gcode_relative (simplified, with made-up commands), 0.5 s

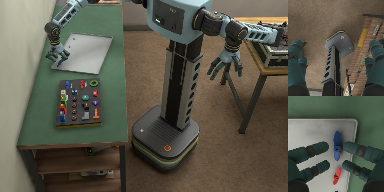R 472 -517 881, 0 1 -100, 54 -84 -1, 20, tips 19 -18 109, 19 18 109, -19 18 109, -19 -18 109. L 235 420 1174, 0 0 -100, 80 -60 0, 112, tips 19 66 131, 19 -66 131, -19 -66 131, -19 66 131. Base. Camera 1289 816 2046, -56 -45 -70, -65 76 3

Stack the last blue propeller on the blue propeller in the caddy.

T1 G91 G1 X-0.4 Y0.4 Z-3.8 A-0.2 B0.2 C-0.6 S20.1
T2 G91 G1 X0.3 Y-0.2 Z0.0
